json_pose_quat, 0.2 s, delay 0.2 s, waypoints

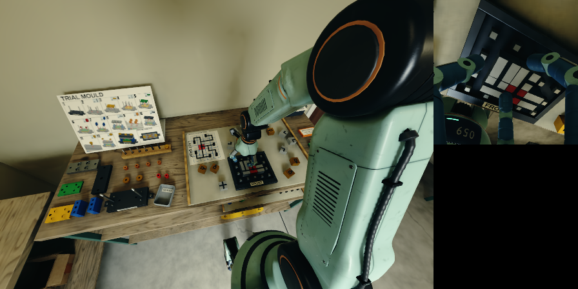R 377 9 81, 1 -1 -100, -1 -100 1, 55, tips 0 -35 147, 31 17 147, -31 18 147. Base. Camera 43 197 682, 58 -11 -80, -18 -98 0
{"arm": {"position": [0.377, 0.009, 0.081], "rotation": [0.003, 1.000, -0.006, 0.004], "gripper": 0.055, "thumb": [0.000, -0.035, 0.147], "index": [0.031, 0.017, 0.147], "middle": [-0.031, 0.018, 0.147]}, "base": [0.000, 0.000, 0.000]}

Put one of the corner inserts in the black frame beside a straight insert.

{"arm": {"position": [0.457, 0.025, 0.075], "rotation": [-0.001, 0.995, -0.097, 0.001], "gripper": 0.054, "thumb": [0.000, -0.034, 0.147]}, "base": [-0.001, 0.000, 0.000]}
